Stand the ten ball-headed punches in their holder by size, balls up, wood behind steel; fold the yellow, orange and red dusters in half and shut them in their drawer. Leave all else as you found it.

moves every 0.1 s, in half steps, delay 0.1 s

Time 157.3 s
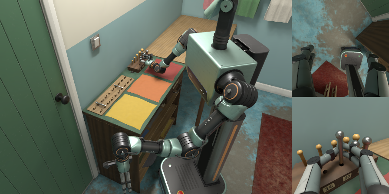C541 R495736652440502580580500560005t500489644i512511646m488511646e575670596 L479733381500600500475500597126t500575645i512426647m488426647e551701399

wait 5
R501500499
R503502497
R503506497
R503508497
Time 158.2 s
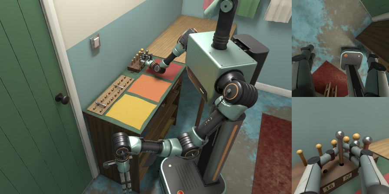C541 R495737652440502580580500560005t500489644i512511646m488511646e576671596 L479733381500600500475500597126t500575645i512426647m488426647e551701399

R503508500
R503508500
R501508499t500519491
R503510497
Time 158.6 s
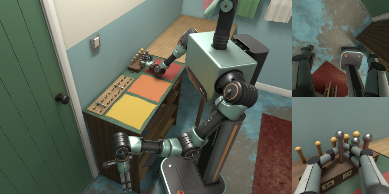C541 R495739652440502580580500560005t500489644i512511646m488511646e576674594 L479733381500600500475500597126t500575645i512426647m488426647e551701399

R503506497
R501504499
hold
R503498500
